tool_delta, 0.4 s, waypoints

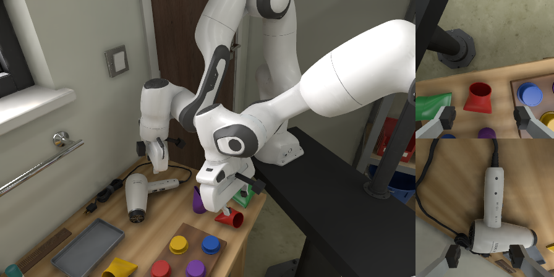R -192 583 720, -15 99 -7, 42 0 -91, 60. L 73 587 548, 27 94 -22, -62 0 -78, 72. Camera 702, -1 56 83, 100 1 0

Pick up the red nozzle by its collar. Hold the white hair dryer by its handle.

R491516535500496500500 L487491527495504513500
